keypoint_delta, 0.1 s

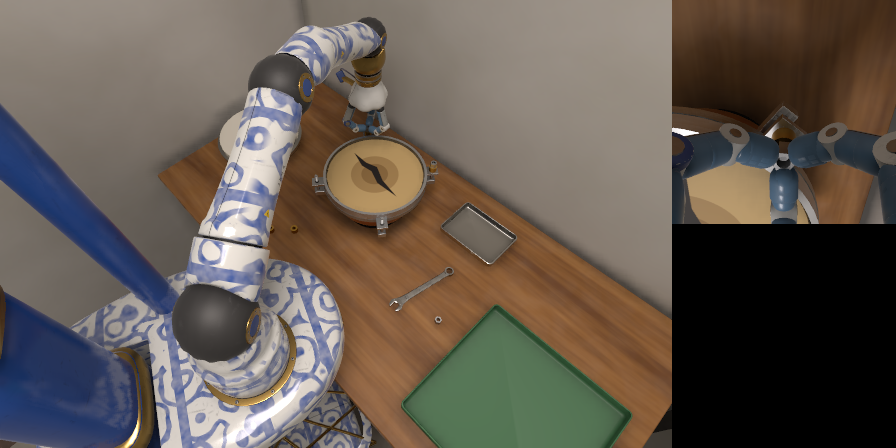R 28 748 779, -1 100 -1, 97 1 25, 9, tips 0 -12 132, 11 6 132, -11 6 132. Base. Camera 1642, -6 83 55, 100 7 0

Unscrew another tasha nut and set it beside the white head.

R501498499513501494486500507t500504498i494496496m506497496 B500500500
